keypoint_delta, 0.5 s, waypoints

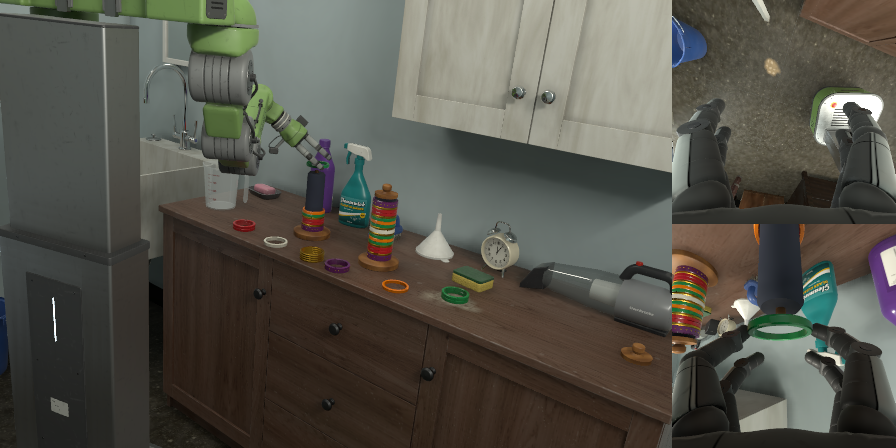R -12 402 1840, 74 64 20, -26 0 97, 65, tips 18 -44 147, 18 37 147, -18 33 146, -18 -33 146. L -727 588 1770, 0 100 0, 92 0 -39, 126, tips 18 74 147, 18 -74 147, -18 -74 147, -18 74 147. Base. Camera 646, 3 31 95, 100 -9 0

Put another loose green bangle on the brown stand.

R499574500495501515503501485t500502500i500496499m500500500r500500500 L500500500500500500500500500 B500500500
